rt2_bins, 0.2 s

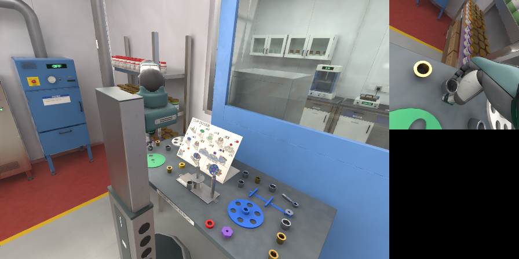R 257 374 25, -5 -20 -98, 41 89 -20, 30, tips 15 14 124, 15 74 125, 7 44 63. Base. Camera -393 -727 729, 65 64 -40, 71 -70 5

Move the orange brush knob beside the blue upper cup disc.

0 128 128 128 128 128 128 142 128 129 128 128 130 128 128 128 133 128 128 128
